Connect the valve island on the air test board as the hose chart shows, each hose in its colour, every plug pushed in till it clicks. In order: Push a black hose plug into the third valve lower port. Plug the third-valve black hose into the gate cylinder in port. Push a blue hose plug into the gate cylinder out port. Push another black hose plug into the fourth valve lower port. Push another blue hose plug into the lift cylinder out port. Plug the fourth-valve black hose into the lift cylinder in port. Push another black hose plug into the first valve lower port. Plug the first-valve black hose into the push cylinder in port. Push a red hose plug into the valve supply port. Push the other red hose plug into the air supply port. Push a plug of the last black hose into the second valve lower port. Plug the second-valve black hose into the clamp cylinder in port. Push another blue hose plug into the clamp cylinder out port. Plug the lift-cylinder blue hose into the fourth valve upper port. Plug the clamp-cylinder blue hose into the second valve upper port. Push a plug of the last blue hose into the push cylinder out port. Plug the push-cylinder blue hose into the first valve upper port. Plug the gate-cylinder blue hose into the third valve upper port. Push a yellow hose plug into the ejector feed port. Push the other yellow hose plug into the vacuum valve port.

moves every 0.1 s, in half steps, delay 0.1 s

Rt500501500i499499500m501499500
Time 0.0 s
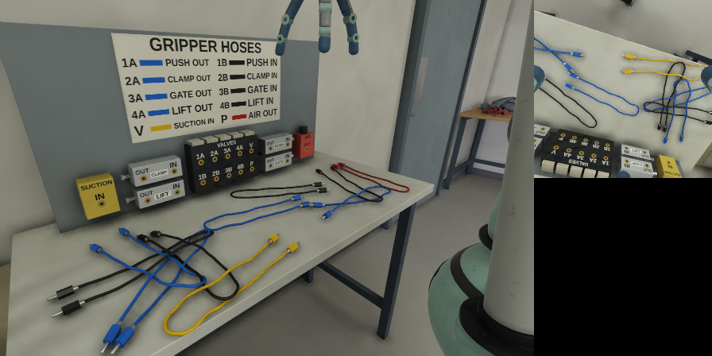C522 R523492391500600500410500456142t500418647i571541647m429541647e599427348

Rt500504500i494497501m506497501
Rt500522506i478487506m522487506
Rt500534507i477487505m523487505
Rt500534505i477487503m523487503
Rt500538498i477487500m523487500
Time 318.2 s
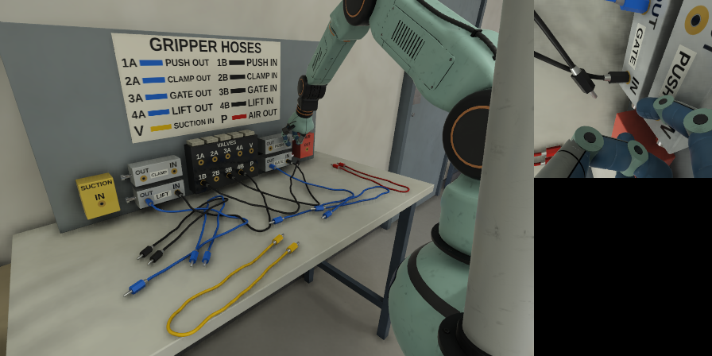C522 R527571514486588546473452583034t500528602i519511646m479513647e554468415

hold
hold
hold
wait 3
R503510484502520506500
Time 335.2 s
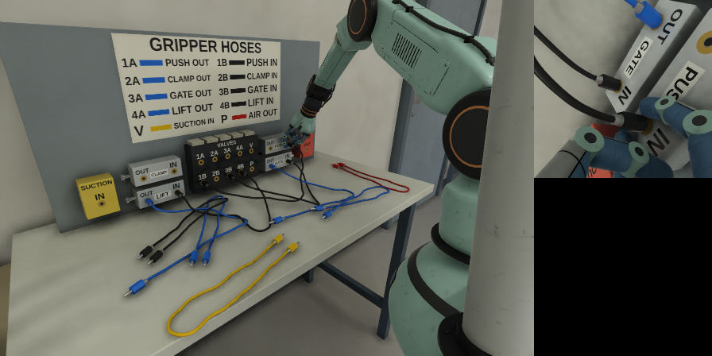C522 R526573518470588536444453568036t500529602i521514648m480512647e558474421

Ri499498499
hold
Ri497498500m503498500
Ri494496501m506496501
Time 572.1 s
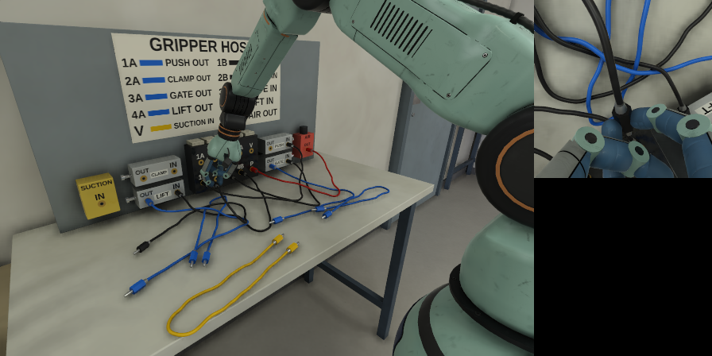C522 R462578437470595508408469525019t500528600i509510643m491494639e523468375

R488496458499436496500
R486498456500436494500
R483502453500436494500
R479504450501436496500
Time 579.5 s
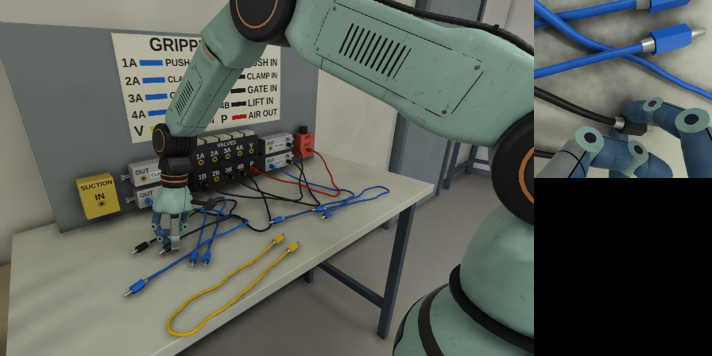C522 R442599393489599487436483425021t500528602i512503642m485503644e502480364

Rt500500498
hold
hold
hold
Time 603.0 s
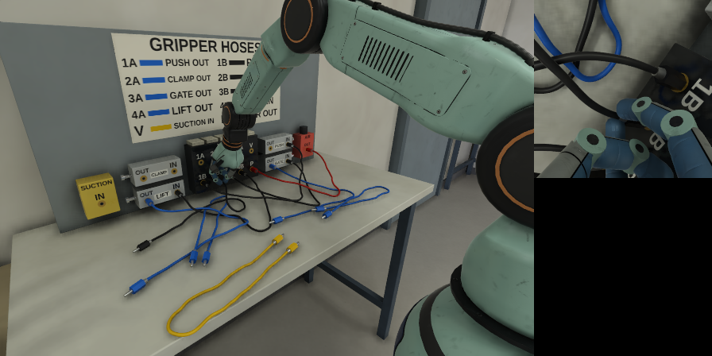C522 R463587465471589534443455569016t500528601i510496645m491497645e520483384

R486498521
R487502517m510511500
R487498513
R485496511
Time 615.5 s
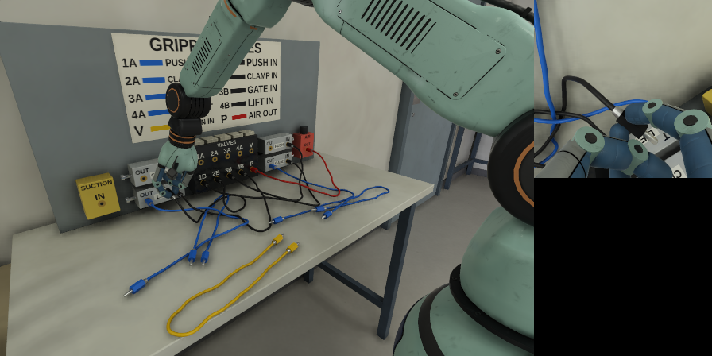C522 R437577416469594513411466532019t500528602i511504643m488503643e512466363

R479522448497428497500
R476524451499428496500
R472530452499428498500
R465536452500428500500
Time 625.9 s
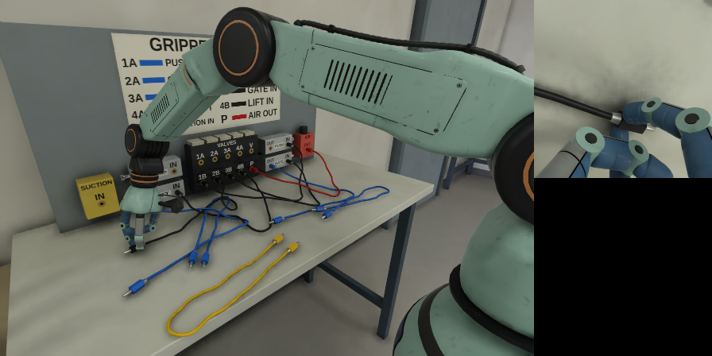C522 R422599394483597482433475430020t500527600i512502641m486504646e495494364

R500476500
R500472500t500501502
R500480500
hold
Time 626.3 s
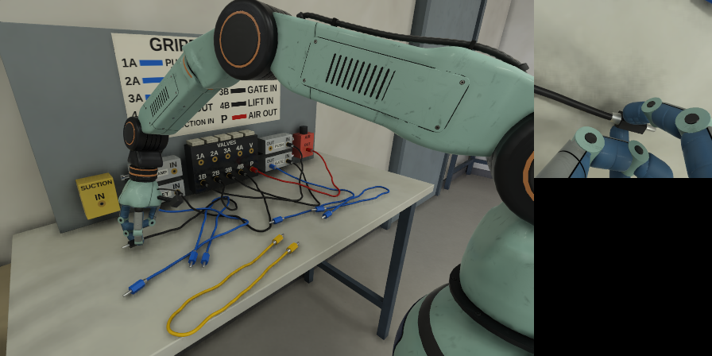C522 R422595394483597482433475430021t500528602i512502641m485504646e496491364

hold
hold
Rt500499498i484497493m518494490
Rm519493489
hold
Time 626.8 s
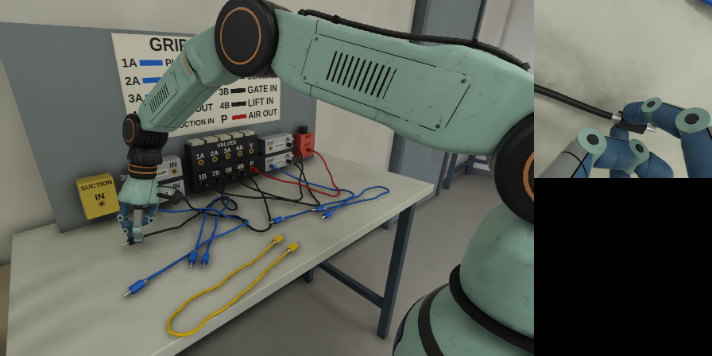C522 R422594394483597482433475430021t500529602i512502641m486504646e496491363

Rt500500501m518496491
hold
hold
Rm517497491
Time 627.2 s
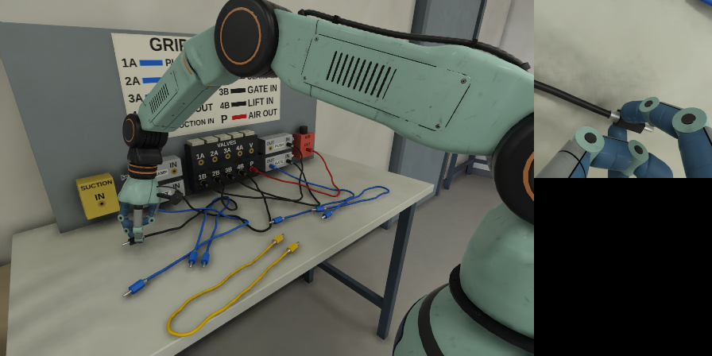C522 R422594394483597482433475430020t500528602i511501642m486502645e496491363

hold
hold
hold
R485492480499496503500
R472482461
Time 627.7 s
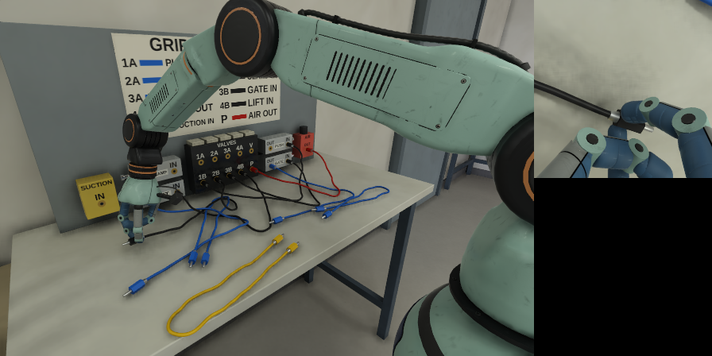C522 R422594394483597482433475430020t500528602i511500642m486502645e496491363

R486460465497514503500
R511440482492534509500
R539436510491556511500
R561446531493572511500
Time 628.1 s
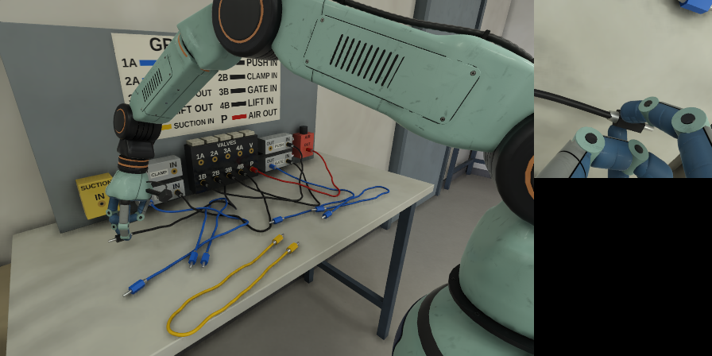C522 R419586387477596482427470439020t500528602i511500642m486502645e498482360

R567454543493578511500
R564460548495580510500
R555468553499582509500
R548476556500578506500
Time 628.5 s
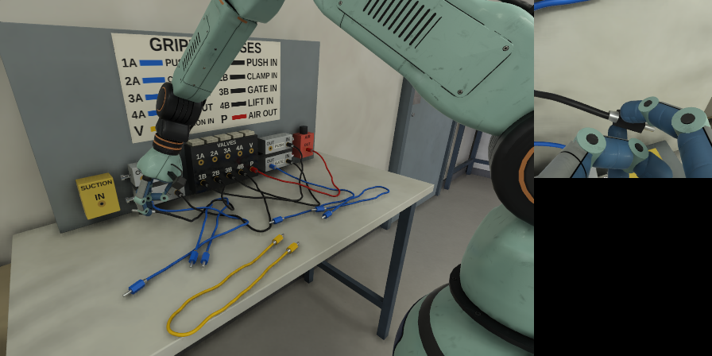C522 R433575396461592496408461490020t500528602i511500642m486502645e512463359

R534486554502570506500
R522494549501562504500
R512498542503552501500
R505500541503546501500
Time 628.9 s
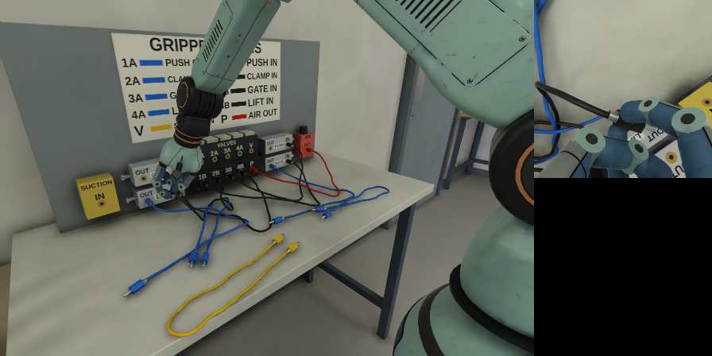C522 R441571408460590517418456538020t500528602i511500642m486502645e517457358

R497504549503542501500
R491506562503538501500
R479510576503530501500
R471512579502522499500
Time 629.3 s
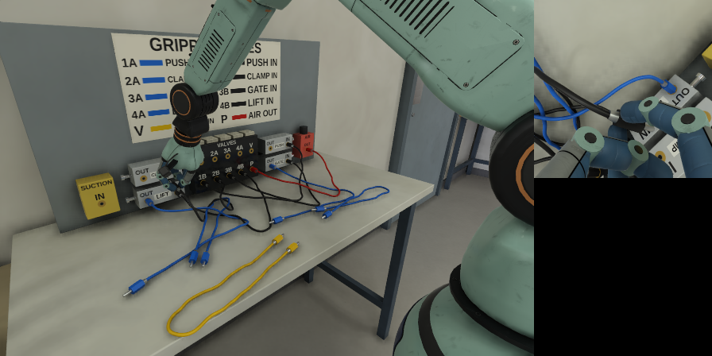C522 R441572419466589530435455561020t500528602i511500642m486502645e515460360

R472512568500516500500
R476510550500512500500
R487506525
R496500508503502501500
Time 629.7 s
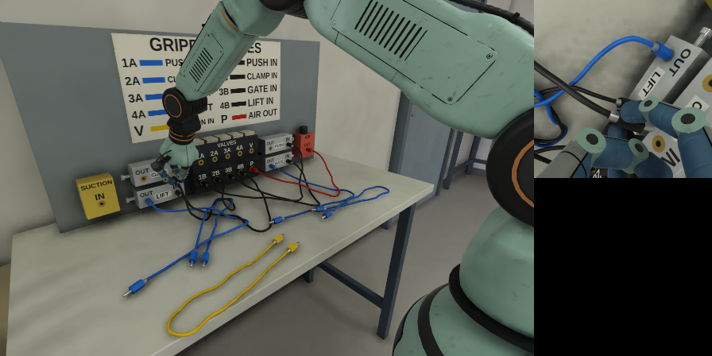C522 R435574434471589534443455569020t500528602i511500642m486502645e510471366

hold
hold
R502498512
R505496522
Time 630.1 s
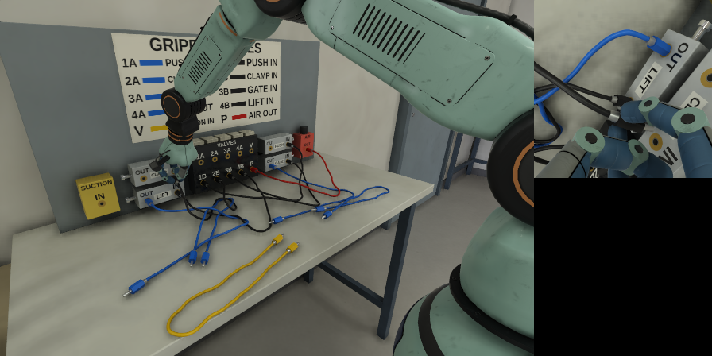C522 R435574435471589535444454569020t500528602i511500642m486502645e509472366

R504496526
R504498524
R501500515
hold
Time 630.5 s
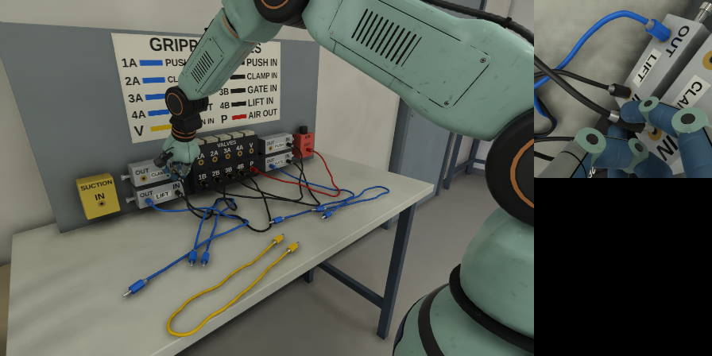C522 R436573440471589535444454569020t500528602i511500642m486502645e510474368

hold
hold
R501500502
R499504504
R497504505
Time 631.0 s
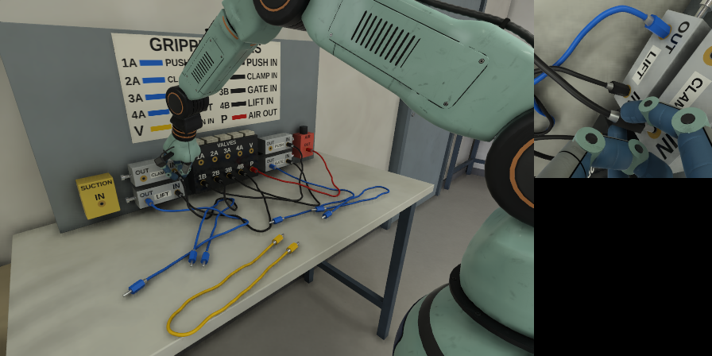C522 R436573441471589535444454569020t500528602i511500642m486502645e510474369

R497504505
R500504506
hold
R499502504
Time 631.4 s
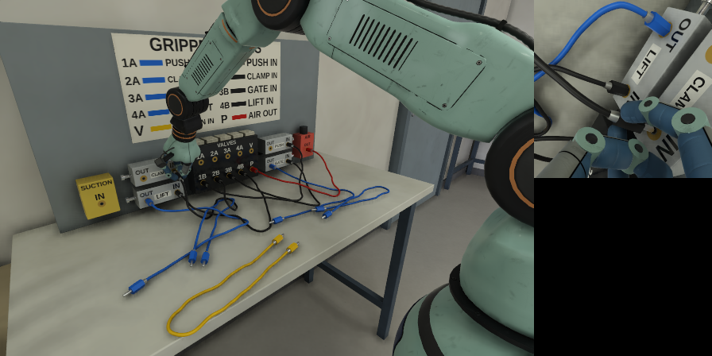C522 R435574442471589535444454569020t500528602i511500642m486502645e509475369

R499502504
R499502504
R499500504
R499502504
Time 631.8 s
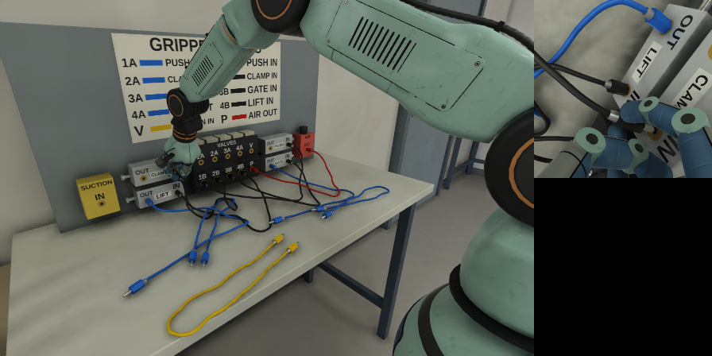C522 R435575443471589535444454569020t500528602i511500642m486502645e509476370

R499502504
R500500500
hold
hold
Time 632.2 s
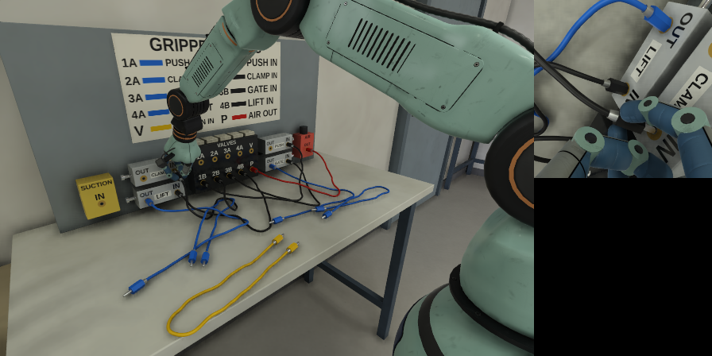C522 R435575443471589535444454569020t500528602i512500642m487502645e509477370

hold
hold
hold
hold
R499496503
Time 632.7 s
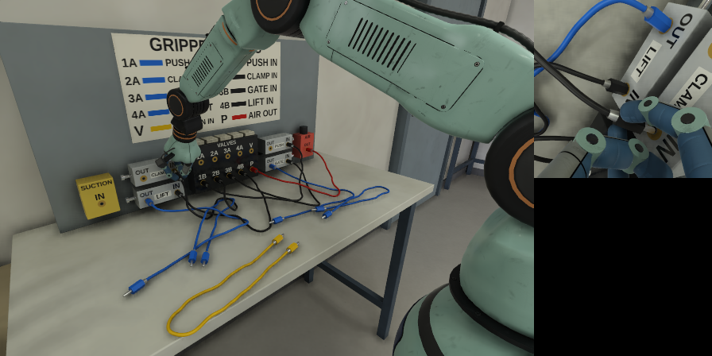C522 R435575443471589535444454569020t500528602i512500642m486502645e509477370

R497490503
R498484501
R499480498
R499486498
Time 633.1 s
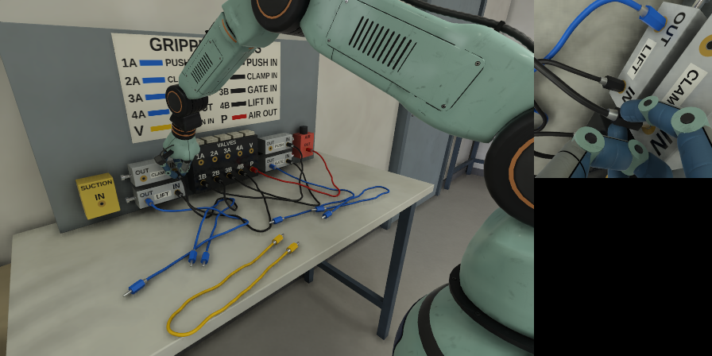C522 R435573443471589535444454569019t500528602i512499642m488501643e509476370

hold
hold
hold
R501498502500500500500
hold
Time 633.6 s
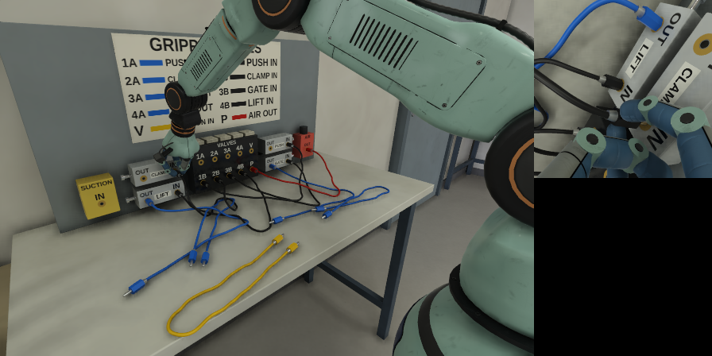C522 R435571443471589535444454569019t500528602i512499642m488500643e510475369

hold
hold
hold
hold
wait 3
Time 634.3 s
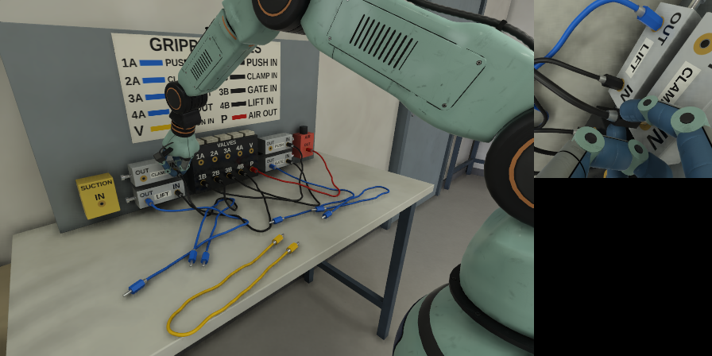C522 R435571443471589535443455569019t500528602i512499642m488500643e510475370

hold
hold
hold
hold
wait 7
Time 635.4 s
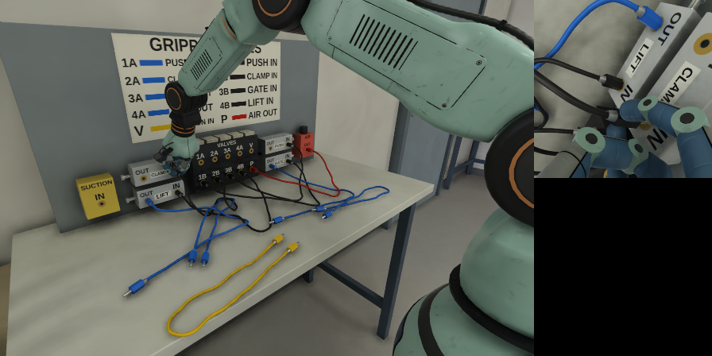C522 R435571443471589535444455569019t500528602i512499642m488500643e510475370

hold
hold
hold
hold
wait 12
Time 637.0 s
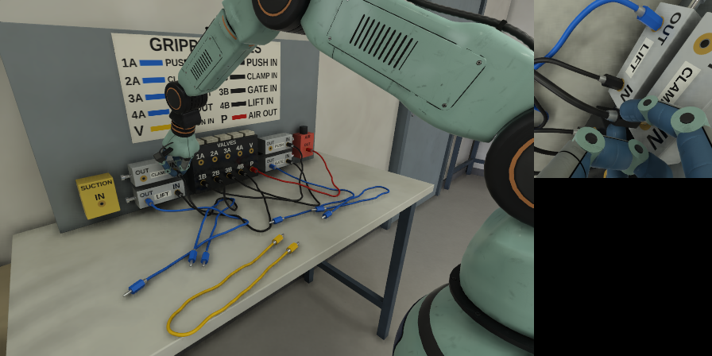C522 R435571443471589535444455569019t500528602i512499642m488500643e510475370

hold
hold
hold
hold
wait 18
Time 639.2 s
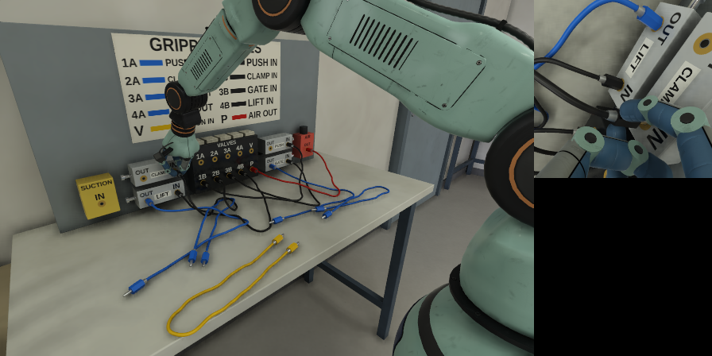C522 R435571443471589535444455569019t500528602i512499642m488500643e510475370

hold
hold
hold
hold
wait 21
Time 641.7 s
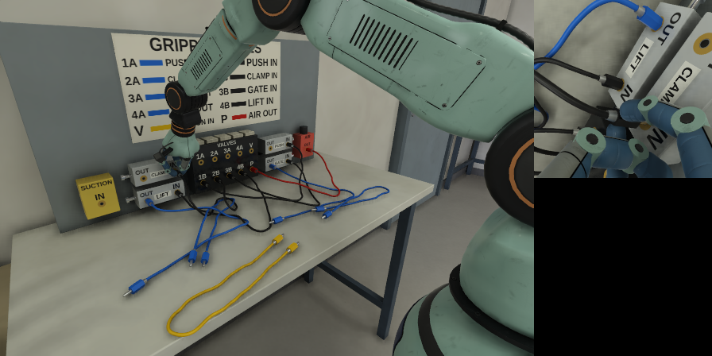C522 R435571443471589535444455569019t500528602i512499642m488500643e510475370

hold
hold
hold
hold
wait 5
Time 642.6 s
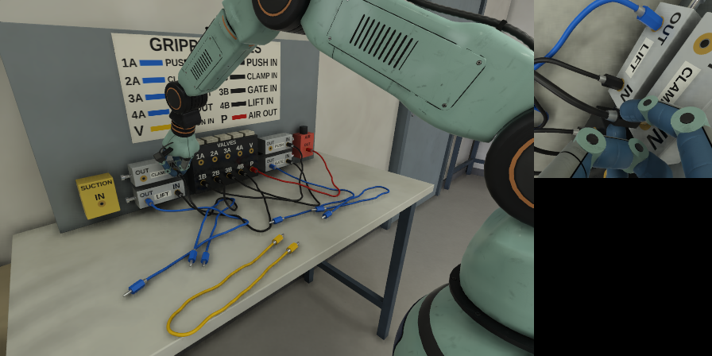C522 R435571443471589535444455569019t500528602i512499642m488500643e510475370

hold
hold
hold
hold
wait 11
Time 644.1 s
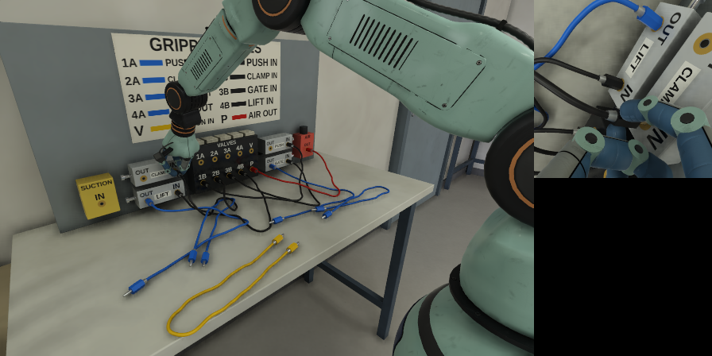C522 R435571443471589535444455569019t500528602i512499642m488500643e510475370

hold
hold
hold
hold
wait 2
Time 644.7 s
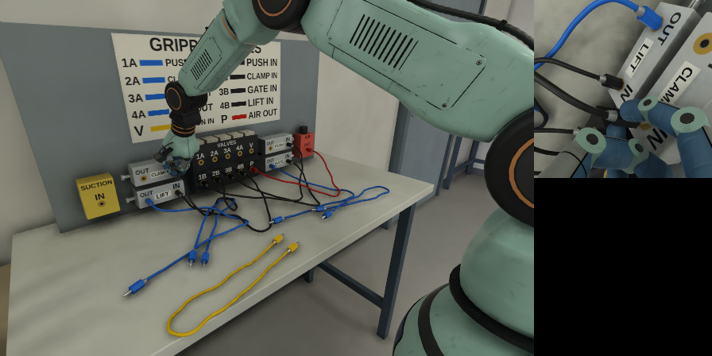C522 R435571443471589535444455569019t500528602i512499642m488500643e510475370

hold
hold
R499498503494500494500
R497498503487500487500
R497498503491500490500
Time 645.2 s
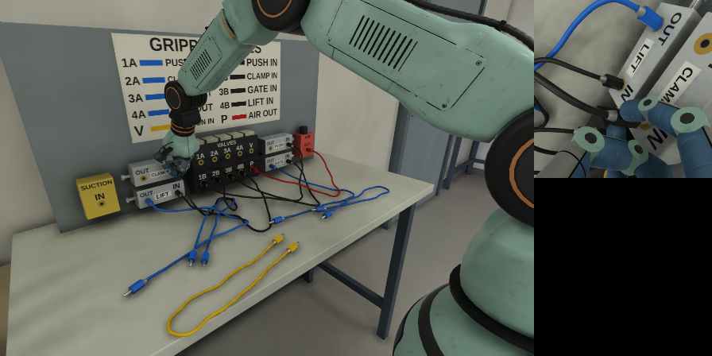C522 R435571443473590533443457570019t500528602i512499642m488500643e509477370

hold
hold
hold
hold
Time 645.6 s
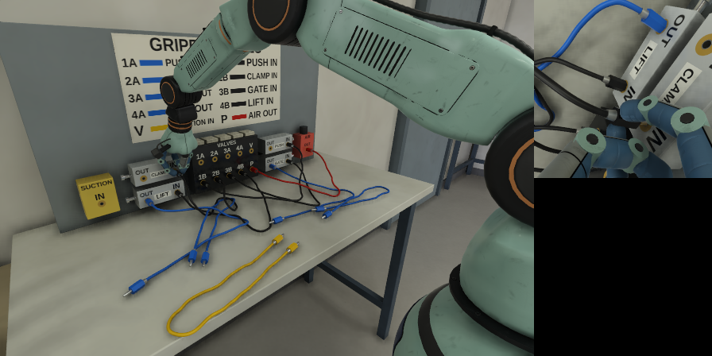C522 R434571444477593529441463572019t500528602i512499642m488500643e508480371

hold
hold
hold
hold
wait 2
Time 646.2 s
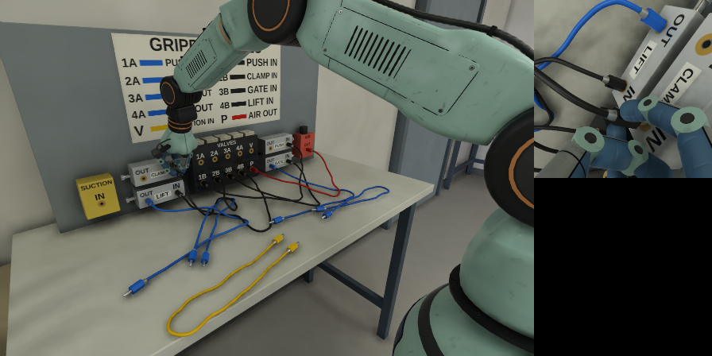C522 R434571444477593529441463572019t500528602i512499642m488500643e508480371

hold
hold
hold
hold
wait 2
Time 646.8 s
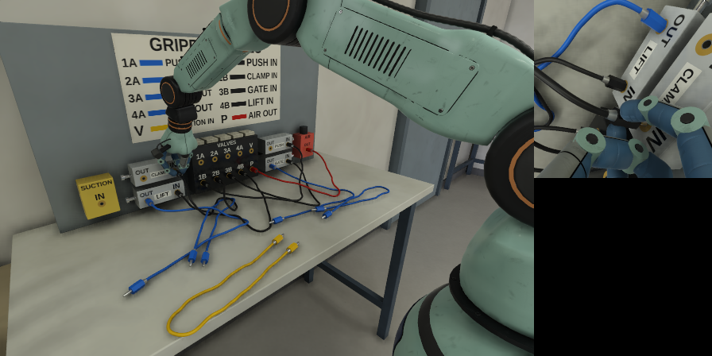C522 R434571444477593529441463572019t500528602i512499642m488500643e508480371

hold
R501500502495500497500
R501498504492500494500
R498498507494500494500
R492498509
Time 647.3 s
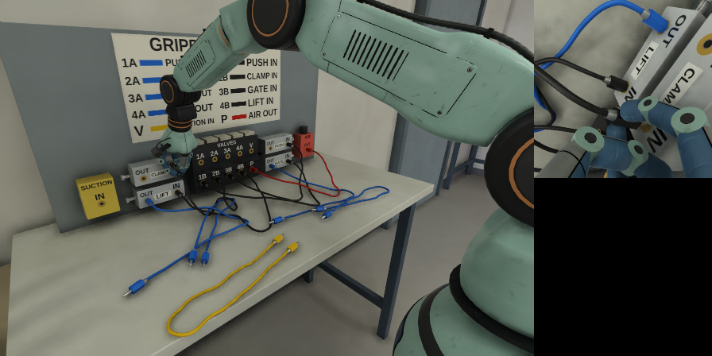C522 R434571444479594526440466573019t500528602i512499642m488500643e507482372

R490498509
R489496512
R490498514
R491500511
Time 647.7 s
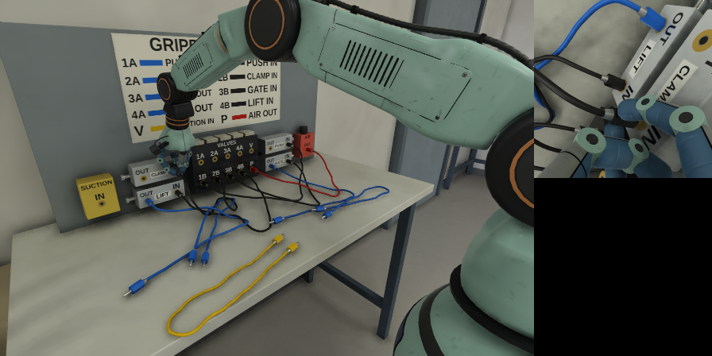C522 R433571445480595525440468573019t500528602i512496641m488497642e506486373

R493498511
hold
R500498500
R503500497
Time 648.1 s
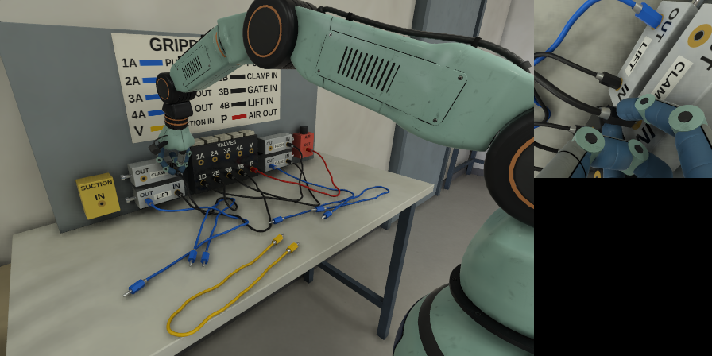C522 R432571447480595525440468573020t500528602i512496641m489495642e506488374

R503500497
hold
hold
hold
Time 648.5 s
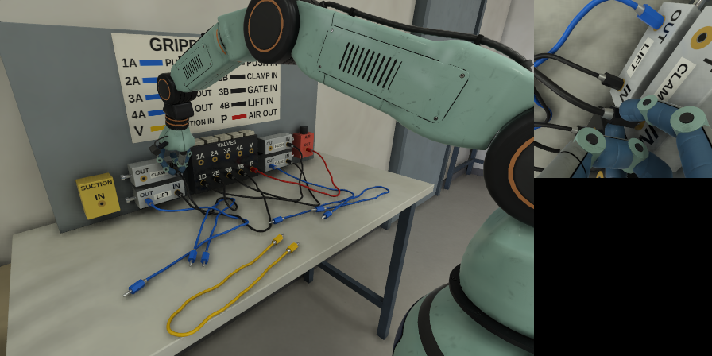C522 R433571446480595525440468573019t500528602i512498642m489498643e506486373

Rt500500498i508505499m492505499
Rt500500499
Ri508505499m492505499
Rt500500501i510508501m490508501
Ri504507504m495507504
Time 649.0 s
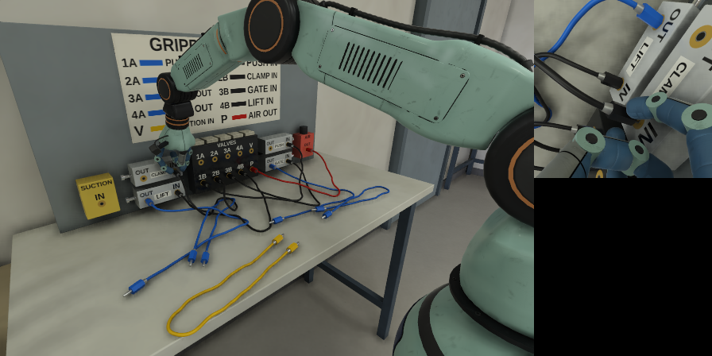C522 R433571446480595525440468573027t500528601i519503641m482502641e506486373

Rt500500501i500506504m499507504
Rt500500501i497503504m502504504
Ri492504503
Ri490505502
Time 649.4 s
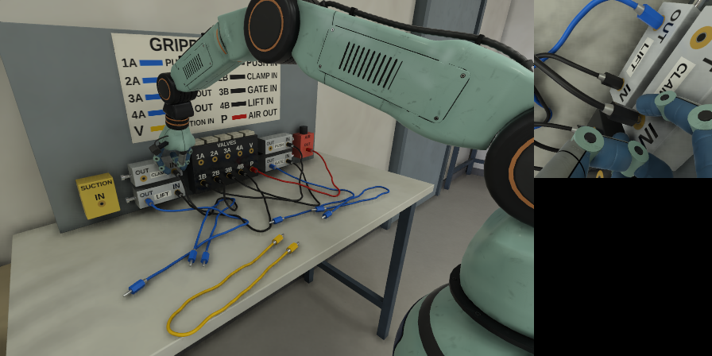C522 R433571446480595525440468573035t500528602i522509645m478511645e506486373

Ri491506502
Ri495507501
Ri501507500
R501500502501502502500i507507498
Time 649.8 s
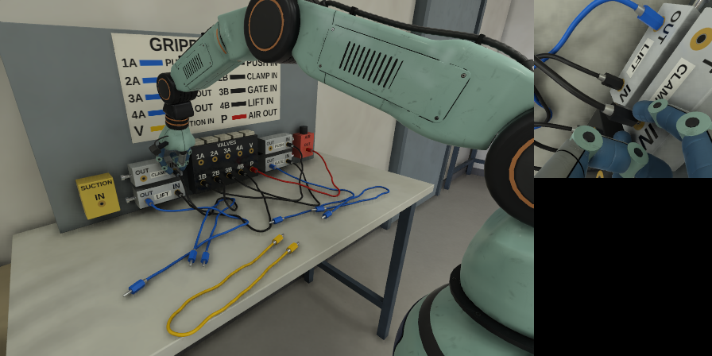C522 R433571446480595525440468573030t500528602i514511648m479511647e506486373

R505502496503502503500i508505498
R508504487508500506500i509503498
R511506482509500508500i512501499
R515506480509500508500i503498501
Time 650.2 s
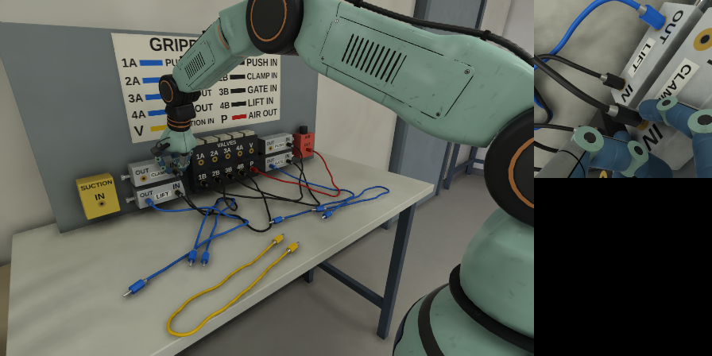C522 R434571445477593528441464572035t500528602i521514645m480511647e507482372

R514506485509500508500i497498502
R512506486509502508500i494498502
R507504489
R503502495501500502500
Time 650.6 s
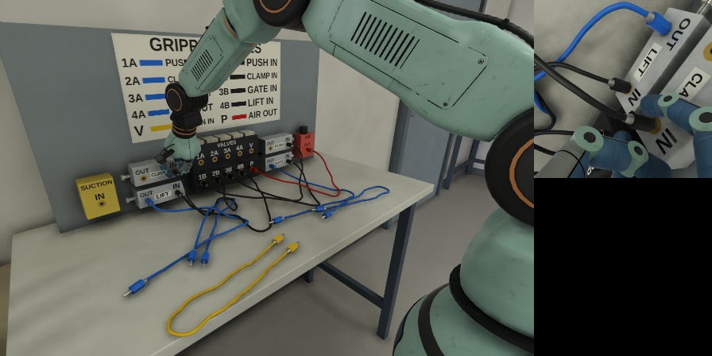C522 R436573441472590535443455569035t500528602i523512646m480511647e510474369

hold
R501500502i499500500
Ri491496500m509496500
Ri491495501m509496501
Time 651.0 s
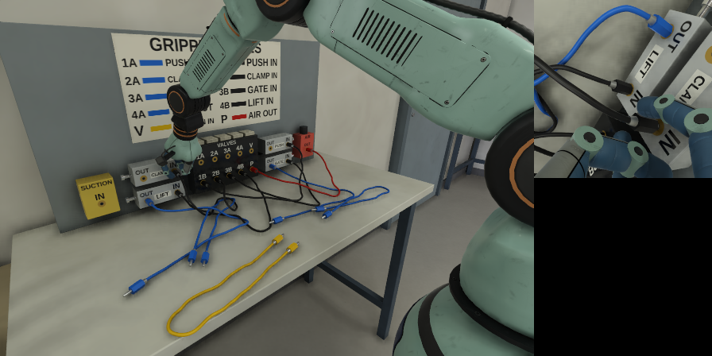C522 R437573440471589535444455569034t500528602i520511647m480511647e510473368

Ri491495500m509495500
Ri490494498m510494498
Ri491495497
Ri487493495m507496498
